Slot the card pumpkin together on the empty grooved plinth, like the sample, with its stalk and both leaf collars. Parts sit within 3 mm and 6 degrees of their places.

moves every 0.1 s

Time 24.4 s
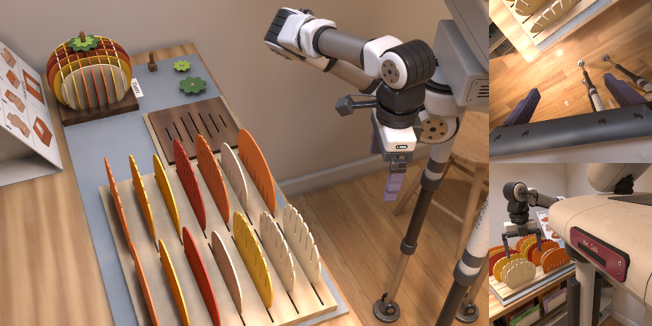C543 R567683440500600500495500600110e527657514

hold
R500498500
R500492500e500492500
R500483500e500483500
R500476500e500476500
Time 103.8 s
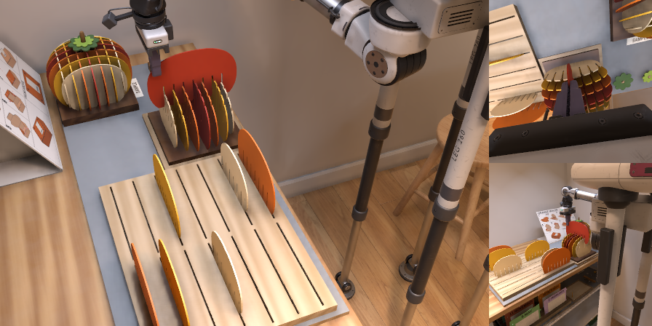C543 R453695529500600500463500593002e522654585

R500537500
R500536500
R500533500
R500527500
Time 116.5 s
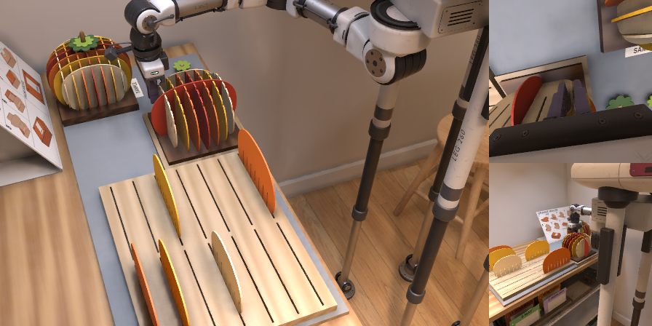C543 R446724546500600500462500593013e525671590

R500473500
R500457500
R500450498500501500500
R504450487500506500500
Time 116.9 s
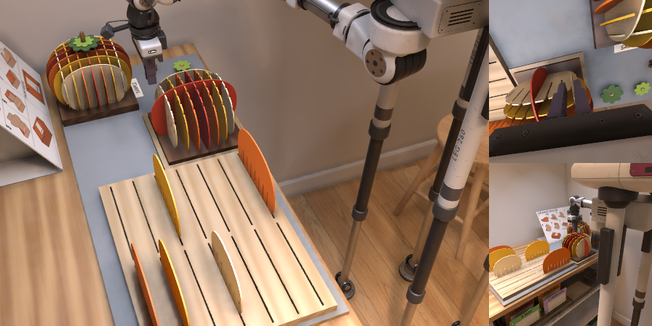C543 R446710546500600500463500593013e525663590

R509460474500511500500
R514478461500516500500
R517494455500519500503
R518503452500520500500
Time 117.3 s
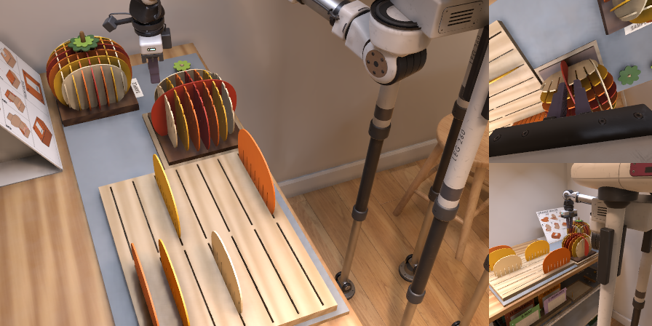C543 R452699530500600501485499599013e522657586

R518505451500520500500
R518505451500520500500
R519505451499520500500
R518505452499521500500
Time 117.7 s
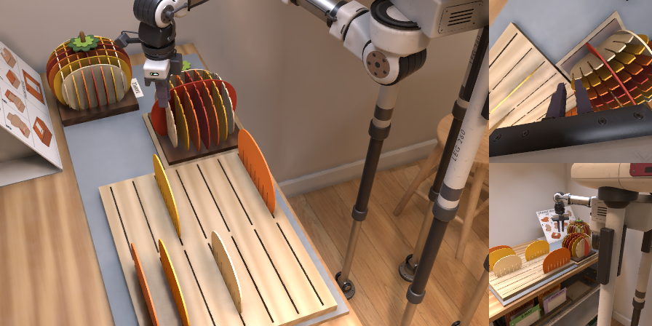C543 R460701511500600500513500599016e518655581

R518505452499521500500
R518504451500521500503
R519504451500520500500
R519504452500520500500
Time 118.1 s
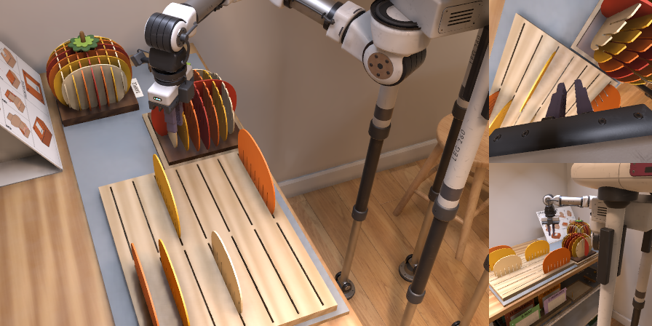C543 R468703492500600501540499592016e511652572

R518505452499521500505
R518505451499521500500
R518505451499521500500
R519504451500520500500
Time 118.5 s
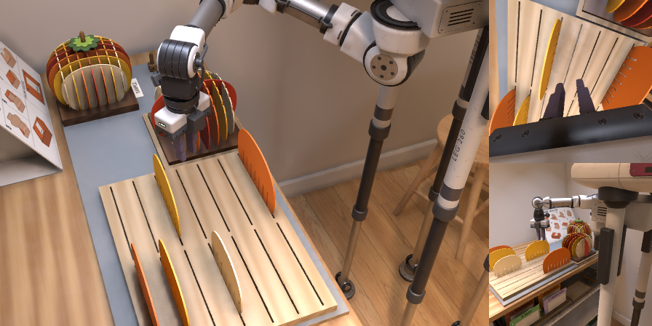C543 R476705473500600500564500577021e505650560

R518504452500520500500
R518504451500520500500
R518505452499521500503
R518505453499520500500
